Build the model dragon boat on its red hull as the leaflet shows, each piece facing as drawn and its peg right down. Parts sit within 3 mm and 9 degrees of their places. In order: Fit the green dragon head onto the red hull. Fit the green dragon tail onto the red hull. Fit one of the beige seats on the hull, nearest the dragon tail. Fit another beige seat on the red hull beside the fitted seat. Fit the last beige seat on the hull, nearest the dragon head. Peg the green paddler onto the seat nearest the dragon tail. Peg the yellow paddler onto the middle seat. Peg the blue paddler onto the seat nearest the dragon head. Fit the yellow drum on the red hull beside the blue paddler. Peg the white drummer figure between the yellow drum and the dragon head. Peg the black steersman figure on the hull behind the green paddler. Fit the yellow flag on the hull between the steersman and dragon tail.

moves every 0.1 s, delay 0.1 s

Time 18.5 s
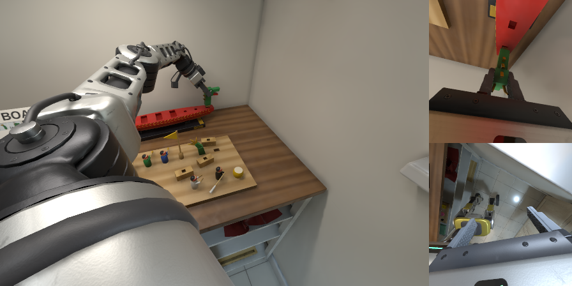C541 R579520226500600500582500443110e577477155 L494583432553582521463500593027e457530349 E552542

L500505500
L500506500
L500506500
hold
hold
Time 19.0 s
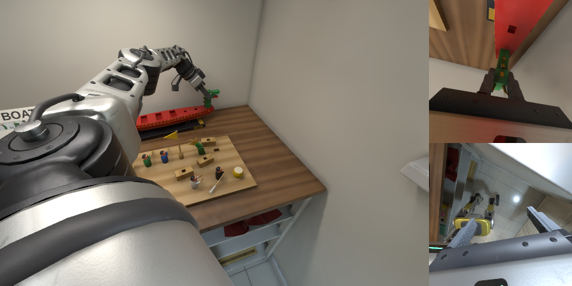C541 R579520226500600500582500443110e577477155 L494586432553582521463500593027e457532349 E552542

hold
L500502501500500500515
hold
hold
L500500500
hold
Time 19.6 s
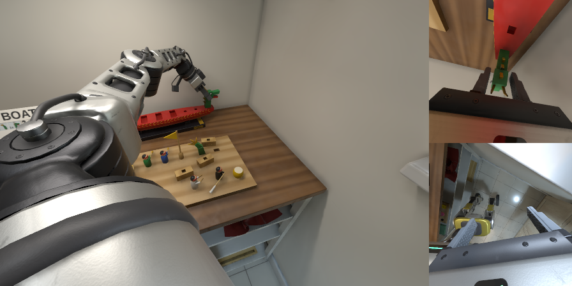C541 R579520226500600500582500443110e577477155 L494587432553582521463500593042e458532349 E552542

hold
hold
L496493498
L491485496
L483474493
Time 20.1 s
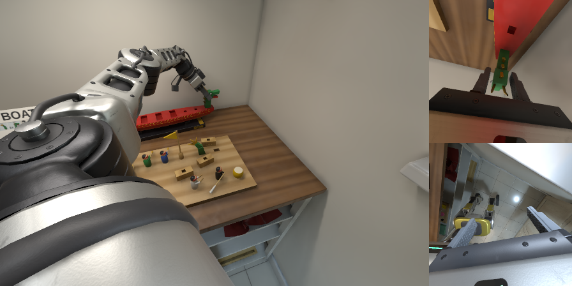C541 R579520226500600500582500443110e577477155 L494587432553582521463500593042e456531349 E552542

L480468489500500501500
L488476478498500505500
L498491466496501510500
L503503461495501514500
L504509459495501516490
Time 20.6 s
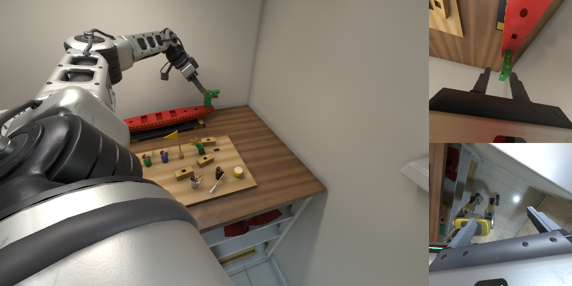C541 R579520226500600500582500443110e577477155 L487574422547586519463499593042e437524343 E552542

L503512459494502516500
L502513459494502516500
L502513459494501517500
L502513458493501517500
L503514458493502516500
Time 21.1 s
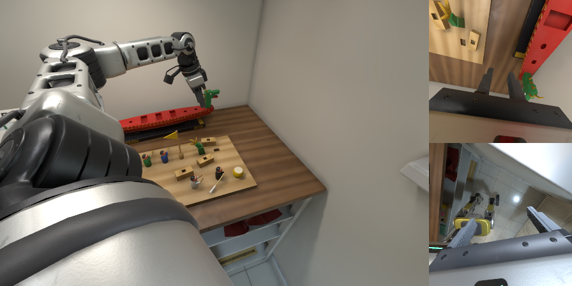C541 R579520226500600500582500443110e577477155 L488580399518598510466497594032e430526340 E552542

L503514459493502516500
L502514460493501516500
L502515460493501516500
L502518462493501515500
L502520466494501513500
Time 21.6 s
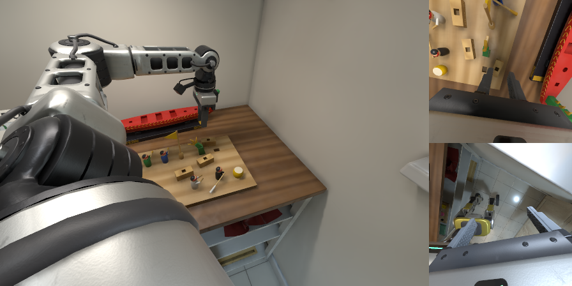C541 R579520226500600500582500443110e577477155 L489588376488599497469499595032e434525342 E552542

L500520479497501508500
L498517492e503507502
L499510499e499507500
hold
hold
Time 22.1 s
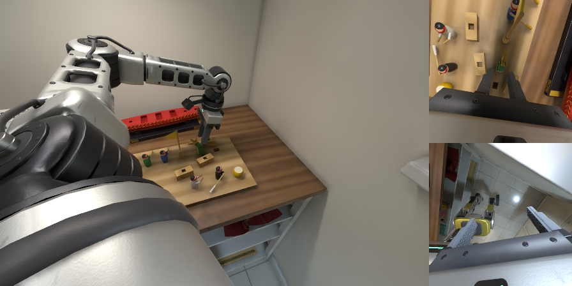C541 R579520226500600500582500443110e577477155 L489597367475596493470499595032e439526344 E552542

hold
L498506500
L496512499499500499500
L494518498
L494522498
